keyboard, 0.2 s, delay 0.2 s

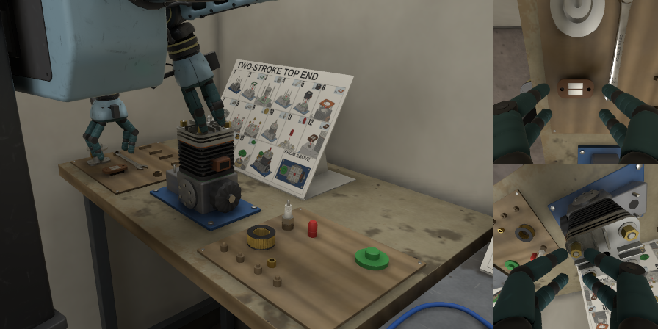R -72 215 843, 29 95 10, -30 0 95, 19, tips 19 -17 131, 19 18 131, -19 17 130, -19 -18 131. L -341 349 1067, 0 100 0, 76 0 65, 64, tips 18 40 131, 19 -40 131, -19 -40 131, -19 40 131. Base. Camera 412, 0 34 94, 100 0 0

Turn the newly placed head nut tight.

R> x2 thumb 0 3 0 index 0 -2 0 middle 0 -1 0 ring 0 1 0
